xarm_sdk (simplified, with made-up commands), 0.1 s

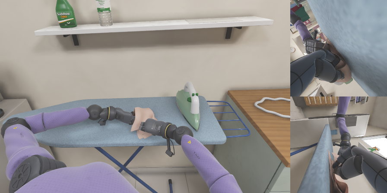R 537 304 900, 34 72 -61, -58 67 46, 0, tips 17 36 105, 26 43 106, 7 43 106. L 563 404 913, 96 14 -23, -10 98 18, 0, tips 16 -32 107, 26 -47 108, 7 -47 108. Camera 143 -130 1420, 58 63 -51, 72 -70 -5
right.set_servo_cartesian([536.9, 303.6, 900.1, 142.7, 40.2, -165.1])
right.set_gripper_position(0)
right.move_thumb(16.8, 35.6, 105.1)
right.move_index(26.3, 43.1, 106.1)
right.move_middle(7.2, 43.1, 106.1)
left.set_servo_cartesian([563.4, 404.3, 913.4, 142.4, 73.0, 149.4])
left.set_gripper_position(0)
left.move_thumb(16.0, -31.8, 106.5)
left.move_index(26.3, -47.4, 108.1)
left.move_middle(7.2, -47.4, 108.1)

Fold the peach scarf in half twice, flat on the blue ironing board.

right.set_servo_cartesian([536.8, 303.4, 898.3, 142.8, 40.3, -165.0])
right.move_thumb(17.7, 47.4, 101.1)
right.move_index(26.3, 34.4, 102.1)
right.move_middle(7.2, 37.4, 104.1)
left.set_servo_cartesian([563.6, 404.5, 912.9, 141.9, 73.0, 148.9])
left.move_thumb(21.9, -71.1, 83.2)
left.move_index(26.3, -20.0, 89.6)
left.move_middle(7.2, -30.0, 98.6)
